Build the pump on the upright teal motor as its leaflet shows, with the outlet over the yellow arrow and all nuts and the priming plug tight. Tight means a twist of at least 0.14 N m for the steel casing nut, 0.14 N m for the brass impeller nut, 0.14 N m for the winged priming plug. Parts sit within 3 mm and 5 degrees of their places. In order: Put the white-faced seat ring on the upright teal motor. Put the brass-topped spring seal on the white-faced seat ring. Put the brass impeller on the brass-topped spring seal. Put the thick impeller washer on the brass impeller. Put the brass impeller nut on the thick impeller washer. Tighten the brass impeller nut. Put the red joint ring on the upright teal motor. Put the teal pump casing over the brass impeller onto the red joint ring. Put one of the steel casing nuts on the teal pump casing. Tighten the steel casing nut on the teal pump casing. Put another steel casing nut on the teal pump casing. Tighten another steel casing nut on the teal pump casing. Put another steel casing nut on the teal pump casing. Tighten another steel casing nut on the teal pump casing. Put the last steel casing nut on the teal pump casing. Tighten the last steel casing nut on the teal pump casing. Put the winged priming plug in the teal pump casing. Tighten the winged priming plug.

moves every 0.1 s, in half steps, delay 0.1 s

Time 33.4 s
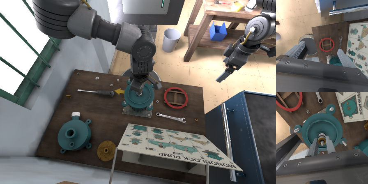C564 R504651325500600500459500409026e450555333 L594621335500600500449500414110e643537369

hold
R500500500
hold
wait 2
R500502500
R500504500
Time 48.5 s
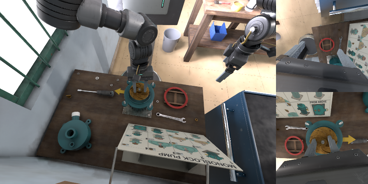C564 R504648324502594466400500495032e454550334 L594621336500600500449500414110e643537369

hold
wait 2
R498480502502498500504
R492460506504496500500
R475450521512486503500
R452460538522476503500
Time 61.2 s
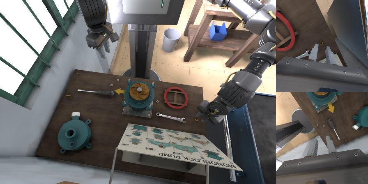C564 R465619356500600500456500410028e408524355 L588682299500600500563500422026e619579340

L498542502500488500500e488528495
L498532500e488518495
L498518500
hold
hold
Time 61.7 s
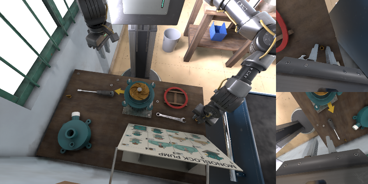C564 R465619356500600500456500410028e408524355 L587691299500600500570500429026e616585339

hold
L500500500500500500474
hold
hold
hold
hold
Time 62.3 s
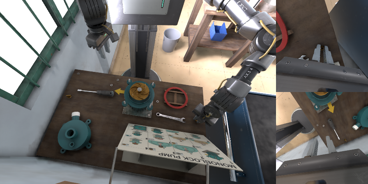C564 R465619356500600500456500410028e408524355 L587691299500600500570500429012e616585339

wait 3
R501494480500506500500 L500478502
R504486456500512500500 L496456504500502500500
R508476428500520500500 L478440507500508500500
R509468412500526500500 L455440514500514500500
R505462400498534500500 L429438522500522500500
R499460398498536500500e520486499 L412438528500528500500e465454484
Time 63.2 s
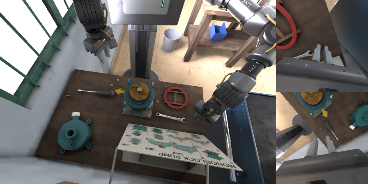C564 R466615344500600501446501416028e408524355 L584682300500600500567500425012e617579339

R495456400498540500500 L404438531502530500500e455452482
R491450399500542500500 L402438531502530500500
R485446403500546500500e536474502 L402438533502530500500
R477440407498550502500e540460504 L402436531500532500500
R466436416498556502500e536462508 L402438531500532500500
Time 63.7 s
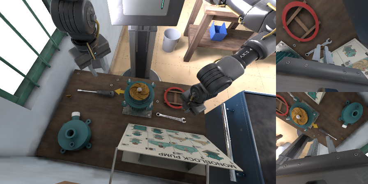C564 R465604320501600501421502438028e414521355 L562667307500600500547500412012e607568335

R456434428498558502500e531470514 L402440533500532500500
R445432445498558500500e523466521 L400436533502532500500
R442438463498552502500 L402436531502532500500
R449450483498542500500 L402436533500532500500
R462468496500528500500 L402440533500530500500
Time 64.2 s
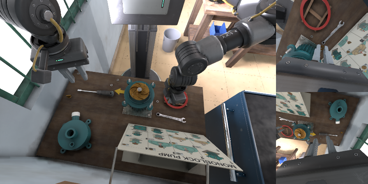C564 R454589304501600500402501480028e421513358 L538652314500600500522500402012e591557332

R478482501500516500500 L400446533500530500500
R490494499500506502500 L398454533502532500500
L400470531500532500500
L408486529500530500500
R502500500 L429502522500522500500
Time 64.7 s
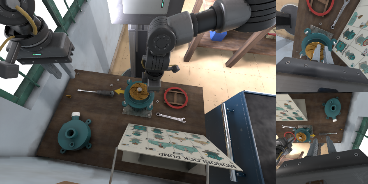C564 R449584304500600500400500494028e420511360 L514640322500600500496500400012e570549333

L455510514500514502500
L480510507500508502500
hold
hold
hold
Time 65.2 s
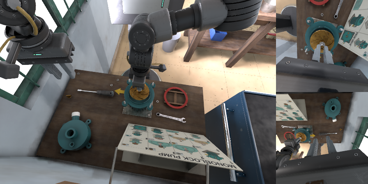C564 R449584303500600500400500493028e420511360 L504641326500600500484500401012e561550334

hold
hold
hold
hold
hold
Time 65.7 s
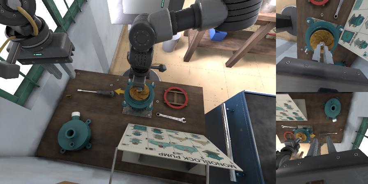C564 R449584303500600500400500493028e420511360 L504641326500600500484500401012e561550334

L500502500e496496502
L498506500e496496502
L500510500
L500510500
L500510500
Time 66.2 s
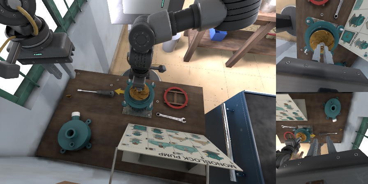C564 R449584304500600500400500493028e420511360 L504642326500600500484500401012e560550334

L500512500
L500512502
L500512502
hold
L500500500
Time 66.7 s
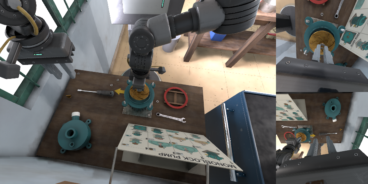C564 R449584304500600500400500493028e420511360 L504645326500600500484500401012e560552334

hold
hold
hold
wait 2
L500500500500500500515
L500500500500498500506
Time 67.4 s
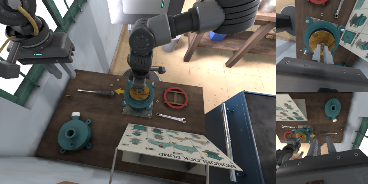C564 R449584304500600500400500493028e420511360 L504645326500600500484500401012e560552334

hold
hold
hold
hold
L508500500
L526502497
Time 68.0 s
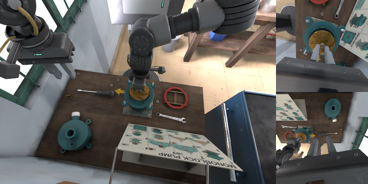C564 R449584303500600500400500493028e420511360 L504645325500600500485500401018e560552334

L540504498
L540504508
L527504515
L511502515
hold
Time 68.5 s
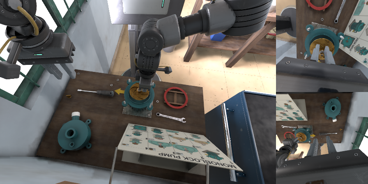C564 R449584303500600500400500493028e420511360 L511645326500600500485500401018e567552333

hold
hold
L500500508500502500482
L497500516
L493500520
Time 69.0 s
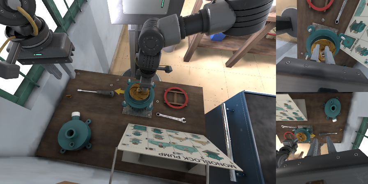C564 R449584303500600500400500493028e420511360 L511646328500600500485500401018e567552333

L487500513
L480500499
L475500487
L485500483
L499500486
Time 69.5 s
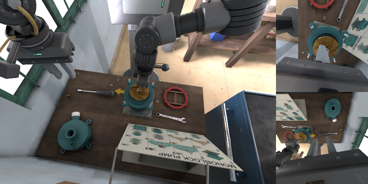C564 R449584304500600500400500493028e420511360 L507646329500600500484500401000e564552333

L499500480
L498500470
L492498466
L488498467
L485498479
